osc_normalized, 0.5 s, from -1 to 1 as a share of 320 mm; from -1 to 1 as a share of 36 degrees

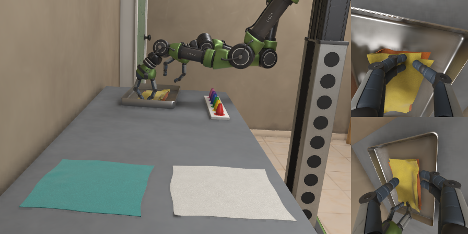R 574 -80 96, 42 0 -91, -91 5 -42, 44, tips 0 -31 146, 12 30 147, -12 30 147. L 666 121 25, 0 0 -100, 100 8 0, 12, tips 0 15 145, 12 -14 147, -12 -15 146. Base. Camera 398 1665 397, 8 -96 -28, -99 -10 5

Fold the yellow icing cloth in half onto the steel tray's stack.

[0.084, -0.011, 0.024, 0.001, 0.050, 0.001, 0.33, 0.000, 0.008, 0.000, 0.000, -0.008, 0.000, 0.000, -0.006, 0.000, 0.000, 0.000, 0.072, 0.000, 0.000, 0.000, 0.75, 0.000, 0.000, 0.000, 0.000, -0.006, -0.002, 0.000, -0.008, 0.000, 0.000, 0.000, 0.000]
